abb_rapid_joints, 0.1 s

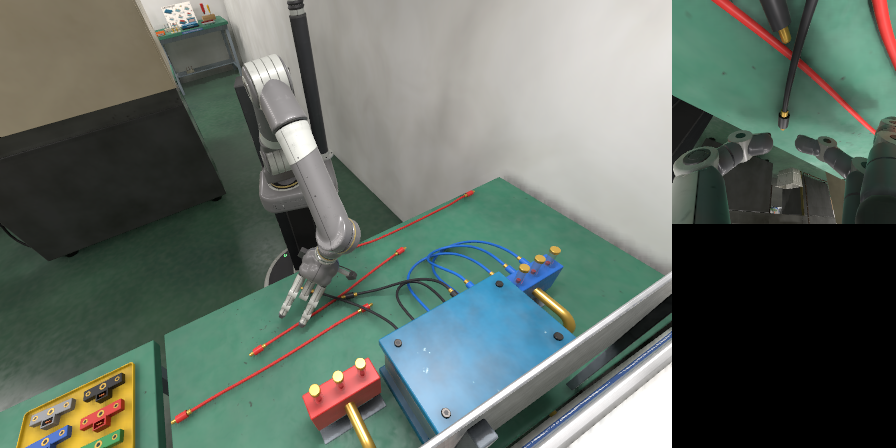R joints -11 29 5 110 -45 75 39, 493 28 52, -22 -40 -89, 88 -48 0, 26, tips 0 -25 157, 30 122 159, 0 24 160, -30 124 157. Torso joints 682. Base. Camera 1047 119 811, -72 3 -70, 16 98 -12
MoveAbsJ [-11.3,29.1,5.2,109.5,-44.8,75.0,38.7], vmax, fine, tool0;
g_MoveTo 25.8;
Set_thumb [0.0,-25.5,157.5];
Set_index [30.3,122.4,159.1];
Set_middle [0.0,23.6,160.2];
Set_ring [-30.3,124.4,156.9];
Set_torso [682.3];
Set_base [0.0,0.0,0.0];

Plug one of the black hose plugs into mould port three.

MoveAbsJ [-11.4,29.7,5.2,109.6,-44.8,74.3,39.1], vmax, fine, tool0;
g_MoveTo 25.4;
Set_thumb [0.0,-25.1,157.6];
Set_index [30.3,125.6,155.9];
Set_middle [0.0,23.3,160.2];
Set_ring [-30.3,123.9,157.5];
Set_base [0.1,0.0,0.0];
